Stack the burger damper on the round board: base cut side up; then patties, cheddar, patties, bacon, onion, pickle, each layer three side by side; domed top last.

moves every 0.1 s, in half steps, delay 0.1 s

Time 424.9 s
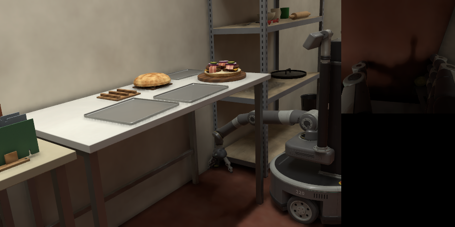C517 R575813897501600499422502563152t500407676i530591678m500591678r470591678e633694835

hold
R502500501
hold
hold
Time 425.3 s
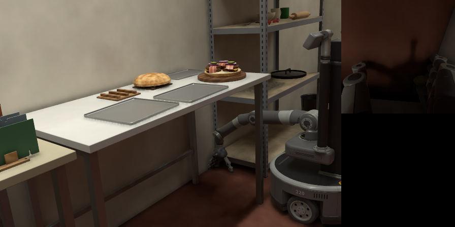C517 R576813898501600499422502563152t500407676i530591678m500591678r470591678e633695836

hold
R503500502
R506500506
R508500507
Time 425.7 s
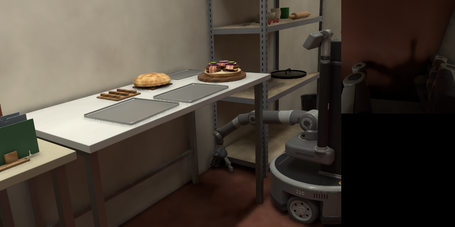C517 R576813898501600499422502563152t500407676i530591678m500591678r470591678e634694836

R506500506r500500501
R502500504
R502500501
Rr500499500
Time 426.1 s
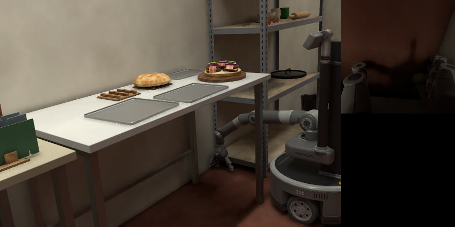C517 R578813899501600499422502563152t500407676i530591678m500591678r470591678e634695836

hold
hold
R502500504
R505500507
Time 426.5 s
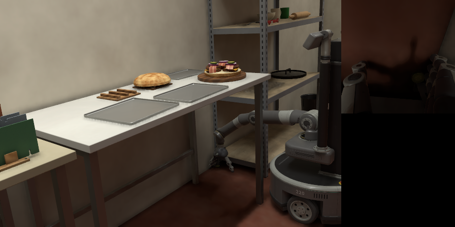C517 R578813899501600499422502563152t500407676i530591678m500591678r470591678e634694836

R507500508
R507500508
R508500509
R507500508
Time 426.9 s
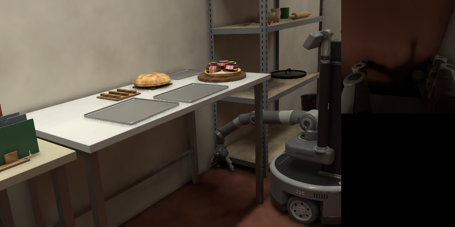C517 R579813901501600499422502563152t500407676i530591678m500591678r470591678e635696837

R504500505
hold
hold
hold
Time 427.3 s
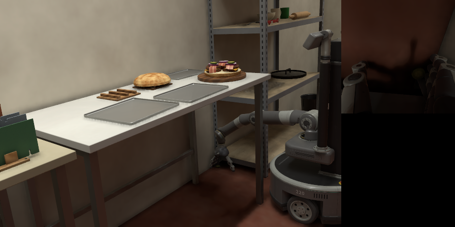C517 R580813902501600499422502563152t500407676i530591678m500591678r470591678e636696838

R503500502
R511500502500502500500
R513500494500506500500
R512500484500510500500
R513498482500512500500
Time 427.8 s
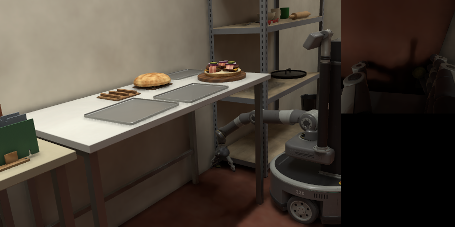C517 R582813902501600499424502564152t500407676i530591678m500591678r470591678e636693838

R512498479500512500500
R512498475500514500500
R513500473500514500500
R511500472500514500500
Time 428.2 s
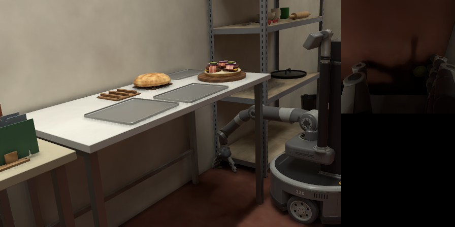C517 R584813897501600499430502572152t500407676i530591678m500591678r470591678e635684838

R511500472500516500500
R510498474500514500500
R510500478498512499500
R507500488498508499500
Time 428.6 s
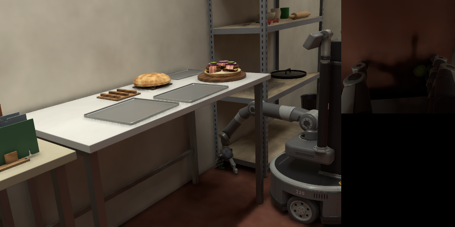C517 R587813891501600499439501579152t500407676i530591678m500591678r470591678e634677836

hold
hold
hold
R504500489500502500500
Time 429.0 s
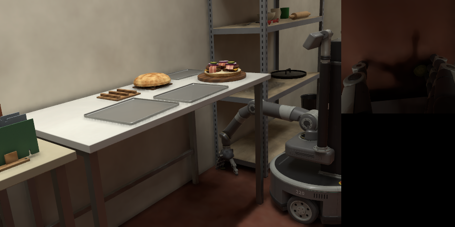C517 R588813889501600499442502581152t500407676i530591678m500591678r470591678e634675836

R508500477500506500500
R513500466500508500500
R515500458500510500500
R519500451500508500500
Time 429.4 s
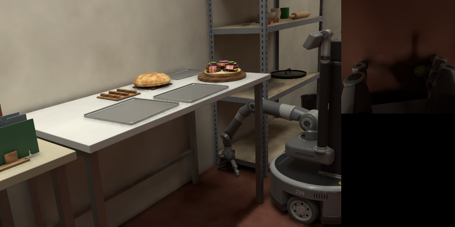C517 R590813883501600499445501584152t500407676i530591678m500591678r470591678e633671835

R523500448498506499500
R526500446498504499500
R528500442
R530500443500502500500
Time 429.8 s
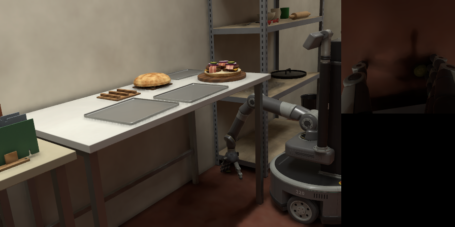C517 R595813872501600499449501586152t500407676i530591678m500591678r470591678e632663832

R530500443
R530500443
R528500442498502499500
R528500442
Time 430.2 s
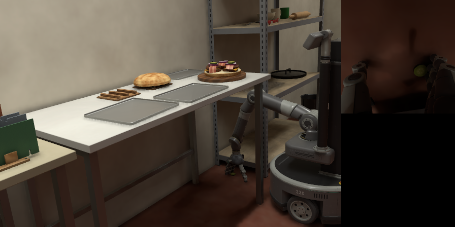C517 R602813859500600499450501587152t500407676i530591678m500591678r470591678e631656828

R528500442
R530500443498502499500
R528500447
R524500454
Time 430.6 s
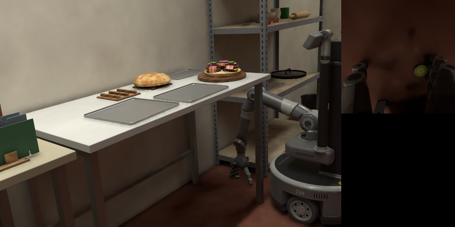C517 R608813847500600499452501587152t500407676i530591678m500591678r470591678e631651825

R520500461
R516500468
R513500473
R514500476
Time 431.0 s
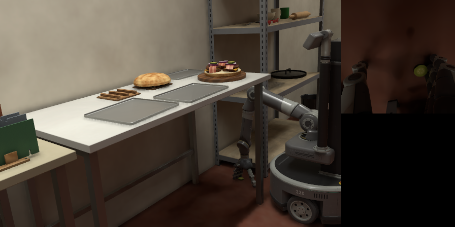C517 R612813838501600499451502587152t500407676i530591678m500591678r470591678e630648823

R512498479
R505488491
R497474505
R495464509
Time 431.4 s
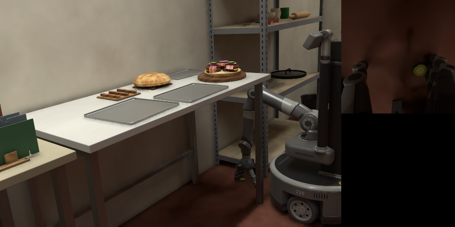C517 R614811835501600498451502587152t500407676i530591678m500591678r470591678e630646821

R497462505
R499476502
R498492499
hold
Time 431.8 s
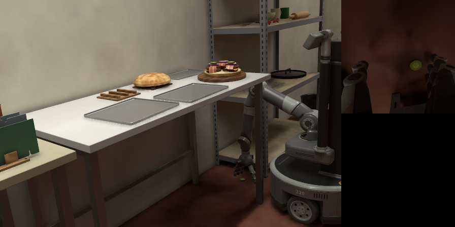C517 R613805836501600498451502587152t500407676i530591678m500591678r470591678e632640820

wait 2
Ri500501500r500502499
Ri500510495r500511495
Ri500520489r500517491
Ri500523487r500522488
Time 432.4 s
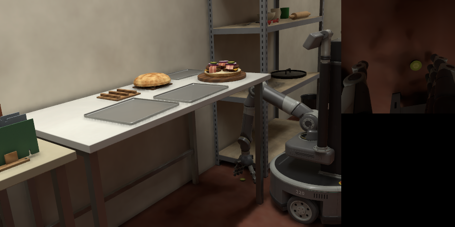C517 R613805836501600498451502587152t500407676i530594677m500591678r470594677e632640819

Ri500522486r500520487
Ri500515488r500515489
Rr500509492
Ri500503497r500505496
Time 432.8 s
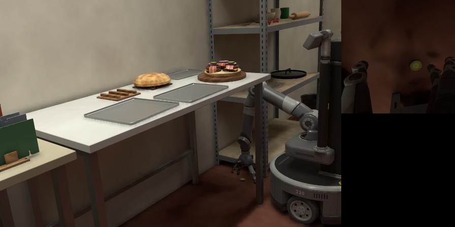C517 R613805836501600498451502587152t500407676i530622660m500591678r470618663e632640819

Ri500503497r500504496
R500496500t500508500i500505496m500491500r500503497
R500488500t500512500m500487500
R500486500t500511500m500488500
